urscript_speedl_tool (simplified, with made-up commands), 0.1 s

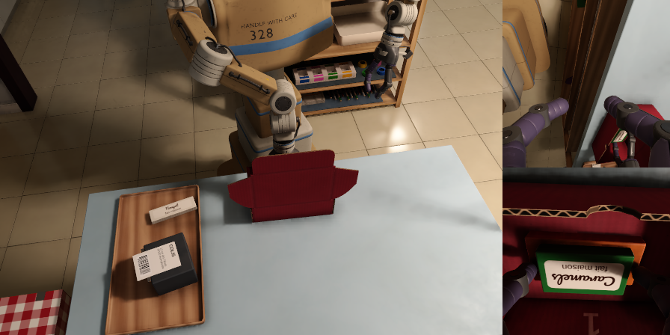R 32 1017 772, 1 97 -24, 100 1 7, 92, tips 0 -55 146, 0 54 146. L 319 877 1035, -25 92 -30, 35 -20 -91, 34, tips 0 25 146, 0 -25 147. Base. Camera 1054, -5 76 65, 100 7 0

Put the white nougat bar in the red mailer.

right: speedl(in_tool([-0.064, -0.001, -0.225, -0.01, 0.01, -0.09]), a=5)
right: rq_move(69)
right: set_thumb([0.000, 0.000, 0.000])
right: set_index([0.000, 0.000, 0.000])
left: speedl(in_tool([0.000, 0.000, 0.000, 0.00, 0.00, 0.00]), a=5)
left: rq_move(187)
left: set_thumb([0.000, 0.000, 0.000])
left: set_index([0.000, 0.000, 0.000])
set_base([0.000, 0.000, 0.00])
